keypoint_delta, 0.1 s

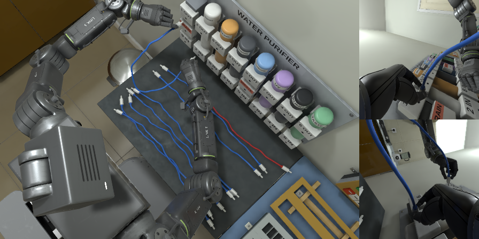R 37 1137 523, 14 61 78, -53 -62 58, 3, tips 13 28 104, 13 51 105, 5 38 53, -9 35 47, -18 35 43. L -19 975 585, 84 54 0, -47 72 51, 3, tips 13 -30 104, 13 -53 105, 6 -38 53, -9 -36 47, -18 -35 43. Base. Camera 1286, 0 97 26, 100 0 0

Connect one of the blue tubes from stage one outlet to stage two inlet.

R500500500497497503502503497t502513496i502488496m500500500r500500500l500500500 L500500500502496498498503503t502487495i502513496m500500500r500501500l500500500 B500500500
